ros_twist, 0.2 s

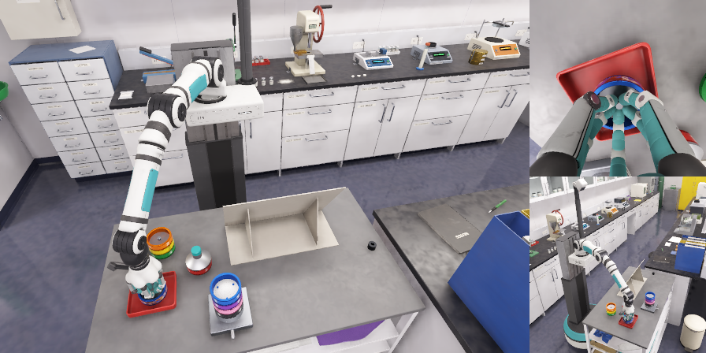R 693 -291 33, 1 0 -100, -29 96 0, 11, tips 0 -14 147, 15 -5 147, 10 12 147, -5 10 147, -10 -4 147. Base. Camera 1287 -45 943, -75 17 -64, 23 97 -1

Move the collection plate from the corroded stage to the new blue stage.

twist: {linear: {x: 0.000, y: 0.000, z: 0.000}, angular: {x: 0.00, y: 0.00, z: 0.00}}
gripper: {position: 0.000}
thumb: {thumb_x: 0.000, thumb_y: 0.064, thumb_z: -0.029}
index: {index_x: -0.074, index_y: 0.028, index_z: -0.042}
middle: {middle_x: -0.045, middle_y: -0.067, middle_z: -0.043}
ring: {ring_x: 0.044, ring_y: -0.058, ring_z: -0.045}
little: {little_x: 0.049, little_y: 0.013, little_z: -0.042}
cmd_vel: {linear: {x: 0.000, y: 0.000}, angular: {z: 0.00}}
